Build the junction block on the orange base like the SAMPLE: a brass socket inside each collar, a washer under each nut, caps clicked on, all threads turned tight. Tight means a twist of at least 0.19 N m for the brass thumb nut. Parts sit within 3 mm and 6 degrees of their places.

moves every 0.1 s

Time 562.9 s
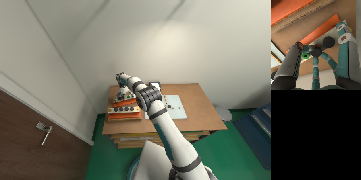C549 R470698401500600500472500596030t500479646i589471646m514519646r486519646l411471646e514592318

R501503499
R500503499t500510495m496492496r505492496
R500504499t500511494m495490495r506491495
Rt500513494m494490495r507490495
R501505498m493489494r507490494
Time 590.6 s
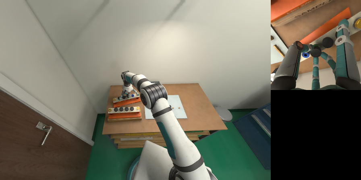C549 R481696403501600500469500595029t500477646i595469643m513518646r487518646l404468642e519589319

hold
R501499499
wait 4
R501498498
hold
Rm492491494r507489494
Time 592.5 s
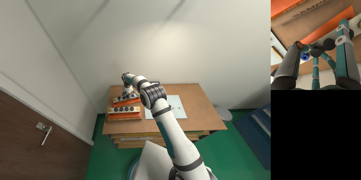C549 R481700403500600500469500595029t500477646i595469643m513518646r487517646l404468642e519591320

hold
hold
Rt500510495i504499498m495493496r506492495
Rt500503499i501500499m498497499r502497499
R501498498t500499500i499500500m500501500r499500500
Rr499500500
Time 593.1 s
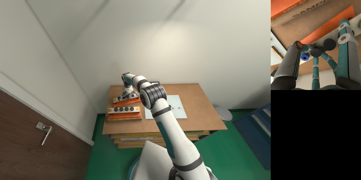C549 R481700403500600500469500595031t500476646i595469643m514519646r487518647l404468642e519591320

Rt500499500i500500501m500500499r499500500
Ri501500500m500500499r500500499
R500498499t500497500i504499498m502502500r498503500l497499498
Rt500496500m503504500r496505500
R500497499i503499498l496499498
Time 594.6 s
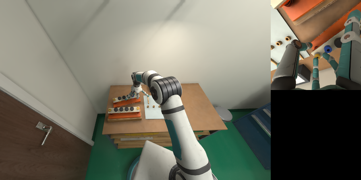C549 R504694399500600500482500598044t500470647i610464631m518524647r482524647l390464632e529577317

R552499489500513500500
R552499489500515500500i503499497
R552499489499516500500
R552499489499517500500
R552499489500517499500
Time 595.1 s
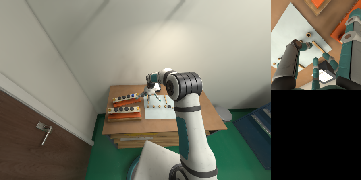C549 R532694394499600500512500599044t500470647i612464630m518524647r482524647l390464632e543568314

R552499489500517499500
R551498489500517500500
R551500489500516500500
R552502489500514499500
R552509489500512499500
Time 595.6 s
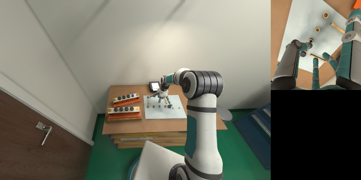C549 R561695389500600500541500591044t500470647i612464630m518524647r482524647l390464632e555564312

R551516489500511500500
R548525490500510500500
R544530491500508499500
R534529492500505499500
R524525494500503500500
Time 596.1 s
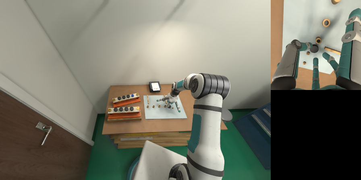C549 R583709384500600499554501584044t500470647i612464630m518524647r482524647l390464632e568571316

R513518497501502500500
R506511498
R502504498
hold
hold
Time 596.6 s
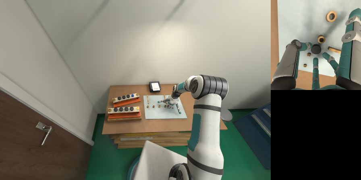C549 R586714384500600500555500584044t500470647i612464630m518524647r482524647l390464632e570575317

R500504499
R500509499
R500509499
R500506499
R501503499
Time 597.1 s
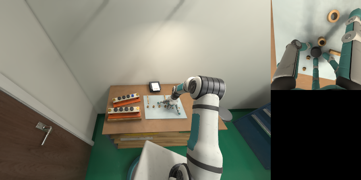C549 R585718384500600500555500584044t500470647i612464630m518524647r482524647l390464632e571577319

hold
hold
R500499499
hold
hold
hold
R500499499
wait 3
Rt500504500i501500499m498496500r502497500l497499497
Rt500506500m497495500r503496500
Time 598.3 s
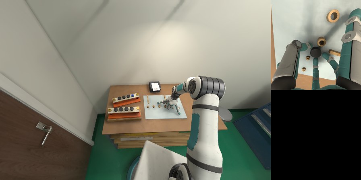C549 R585718384500600500555500584043t500471647i612464630m517524647r482524647l390464632e571578319

Rt500506500r503496500
Rt500506500m496495500r503496500
Rt500502500m499498500r502498500
Rt500506497i501499499m496495497r504496498l498499498
Rt500511493i498500501m493491494r506492494l501500501
Rt500514492i495502504m492489493r508489493l504501504
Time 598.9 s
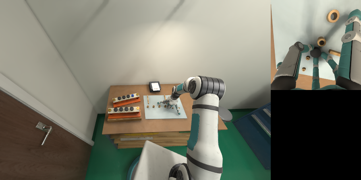C549 R585718384500600500555500584030t500478646i610464632m514519647r486520646l391464632e571578319

R500496499t500514493i494502505l506502505
R500490499i494502505l507502505
R495481501500499500500i494502505l506502504
R488471502500498500500i494502504m492490494l506502504
R478464504500496500500i495502504l506502504
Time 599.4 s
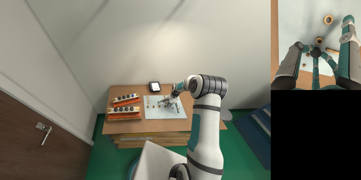C549 R583711385500600500554500584030t500478646i601467639m514518646r486519646l400467639e568573316

R468462506500494500500l507502504
R459466508500492500500i497501502l505502503
R454474510499489500500i500500499l504501502
R451484511499487500500i501499499l504501502
R450492512500486501500i499500500
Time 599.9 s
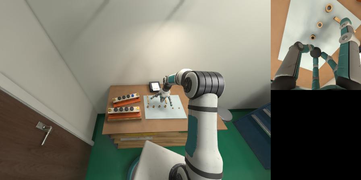C549 R563696390501600500540500591030t500478646i597469641m513518646r486519646l407469643e556566313

R450498511500484501500i495501503l503501501
R451499511500482500500i496502502
R450499511500481500500i496501502l502501501
R450499511501482501500
R451499510501482501500i497501502
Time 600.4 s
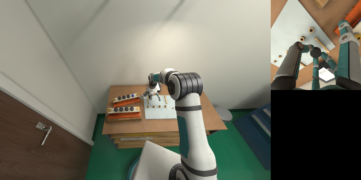C549 R532695397501600500505500600030t500478646i593469643m513518646r486519646l411471645e543570316

R451499510500483501500
R450499510500485500500
R450499511500486500500
R452499511500488501500i501500499
R456499510501491501500
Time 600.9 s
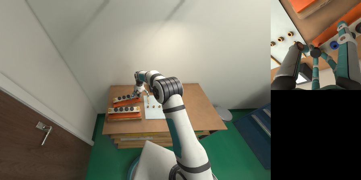C549 R505695403501600499477501597030t500478646i591470645m513518646r486519646l411471645e531580319

R464499507501493501500
R473498505500494500500i498501500
R483500503500496500500
R492502501
R498502499
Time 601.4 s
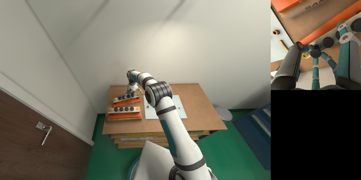C549 R492695406501600499468501595030t500478646i589471645m513518646r486519646l411471645e524588321

R501501499501500501500
hold
hold
hold
R500501498
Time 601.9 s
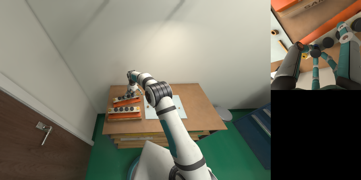C549 R492696407500600500468500595030t500478646i589471645m513518646r486519646l411471645e525588321

R500504497
R501505497
R501505498
R501504499
R500502499
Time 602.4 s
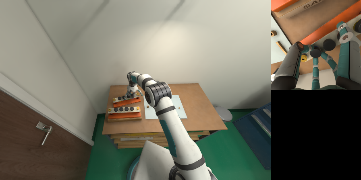C549 R492700406500600500468500595030t500478646i589471645m513518646r486519646l411471645e524589321

R500501499
R501501498500500500500
R501500498
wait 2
Rt500507497m496495497r504495497
Rt500501500m500499500r500499500
R501498499t500499500m500501500r500501500
Rm500501500r500501500
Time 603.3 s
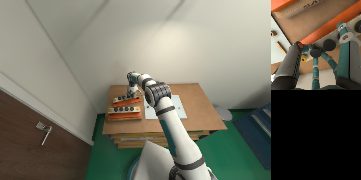C549 R492700406500600500468500595033t500476647i589471645m514520647r485520646l411471645e524590321

Rt500499500m500501500r500501500
Rt500499500i502499499m501501500r499501500l498500499
R500497498t500494500i504499498m503504500r497504500l496499498
R500495498t500491500i513496493m505507500r496506500l487496492
R501491498500501500500i514495492m504505500l485495491
R501489498500503500500i516495490r498503500l485495490
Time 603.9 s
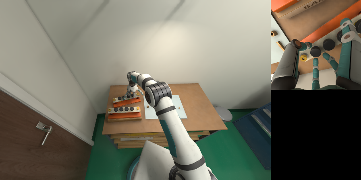C549 R492698406500600500469500595047t500468647i600468639m518525647r481526646l401468639e524588321

R501490499t500499500i512496491m501501500l488496491
R501492499500502500500l492497493
Ri503499497
Ri503499497
Rl498500499
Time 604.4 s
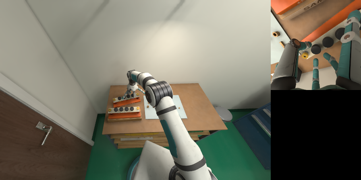C549 R492695406500600500472500596050t500467647i611464631m519526647r480527646l387464629e525587320

Rl499500499
Rt500502500m499498500r501499500
Rt500505500i502499498m497496500r503496500
Rt500508500m495493500r505494500
Rt500510500m493491500r506492500
Rt500511500m493490500r507491500
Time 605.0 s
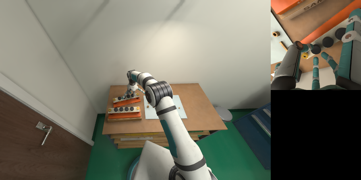C549 R492695406500600500472500596032t500477647i612464630m514519647r485520647l387464629e525587320

Rt500511500m493491500r507490500
Rt500505500m496495500r503496500
Rt500504500m497496500r503496500
Rt500503498m498497498r502497498
Rt500510495i499500501m495492495r505493496l503501503
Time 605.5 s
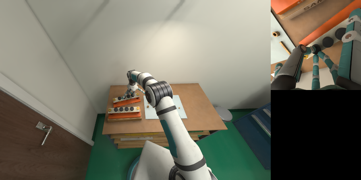C549 R492695406500600500472500596013t500485646i612464630m508511647r491513647l387464629e525587320

Rt500501500i501500499m499499499r500499500l500499500
R501499498t500504498i499500500m497496498r502497498l502500502
R501501498t500507496i497501502m495494496r505494496l506502505
R500504498t500497502i503499497m501503502r500501502l499500499
R500507498i502499498r499503502
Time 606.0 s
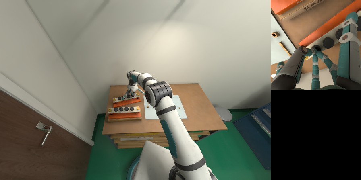C549 R492697406500600500472500596002t500493643i607465634m506506644r493508644l391465633e524588321

R501507499m502505502
R501509498i504499496r500503502
R501511498t500496502i504499496m502505502r500504502
R501512498t500495502
R501512498t500495503m502505503r499505503
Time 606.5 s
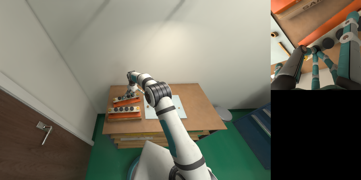C549 R491698407500600500472500596006t500489645i608465633m507508645r492508645l388463629e524589322

Rt500494503m502506503
Rt500494504r499506504
Rt500493504m502507504r499507504
Rt500492504m503508504r498509504
R502507498t500491504m503509504
R502502497r498510504
R502498497t500490504m504510504r497511504
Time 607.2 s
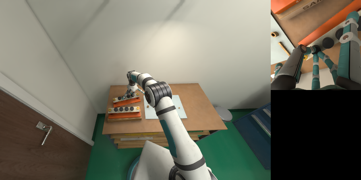C549 R492697406500600500472500596013t500483647i608465634m508512646r493511646l388463629e524588321

R500494497t500492504
R493492496t500502499
R486492494t500506498m500499500r499499500
R480494492m498495498r501495498
R478498492t500503499m498494498r501494498
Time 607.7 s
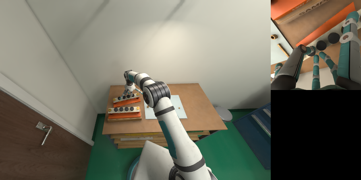C549 R486694404500600500472500596020t500484647i608465634m510516648r490516648l388463629e522587319

R483502494t500501499
R491505496
R496506497r501499499
R499507498
R501507498
